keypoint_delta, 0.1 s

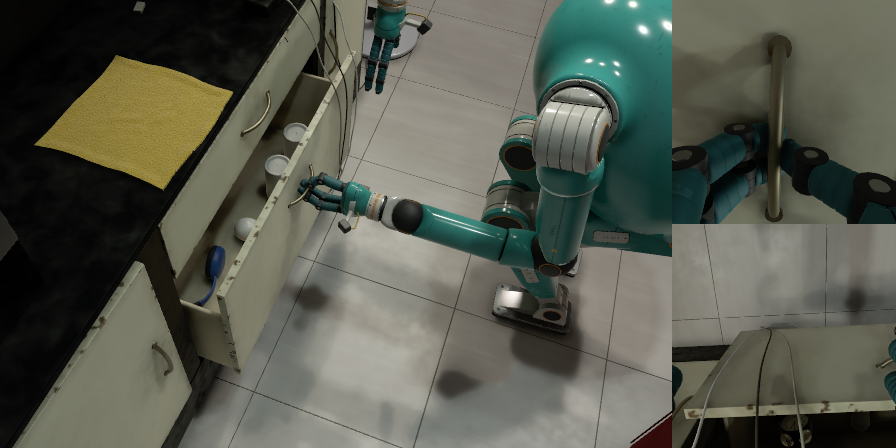R 136 917 1068, 0 100 0, -35 0 -94, 126, tips 0 -75 146, 12 74 147, -12 74 147. L -25 1112 892, -93 2 35, -1 -100 1, 0, tips 0 1 142, 12 -7 144, -12 -6 145. Camera 1363, 3 81 58, 100 -4 0

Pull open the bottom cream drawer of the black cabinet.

R500500500 L544500484t500480486i500517490m500518490
